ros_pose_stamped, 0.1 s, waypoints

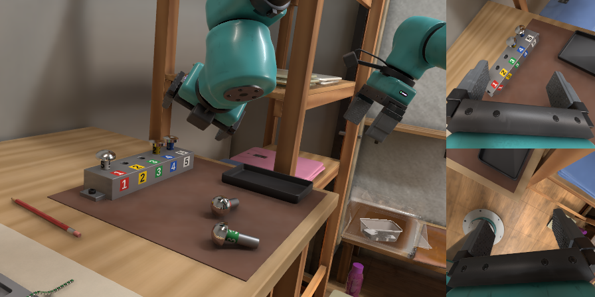R 547 -237 153, 37 13 -92, 58 -81 11, 94. L 784 30 163, 64 -58 -50, -77 -46 -45, 94. Camera 457 582 281, 43 -87 -26, -88 -47 11
right_pose: {position: {x: 0.5470, y: -0.2366, z: 0.1531}, orientation: {x: -0.930, y: -0.309, z: -0.198, w: 0.004}}
right_gripper: {position: 0.0940}
left_pose: {position: {x: 0.7841, y: 0.0303, z: 0.1628}, orientation: {x: 0.694, y: -0.519, z: 0.497, w: 0.048}}
left_gripper: {position: 0.0940}

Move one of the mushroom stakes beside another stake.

right_pose: {position: {x: 0.5470, y: -0.2367, z: 0.1531}, orientation: {x: -0.930, y: -0.309, z: -0.198, w: 0.004}}
left_pose: {position: {x: 0.7935, y: 0.0127, z: 0.1568}, orientation: {x: 0.760, y: -0.407, z: 0.493, w: 0.115}}
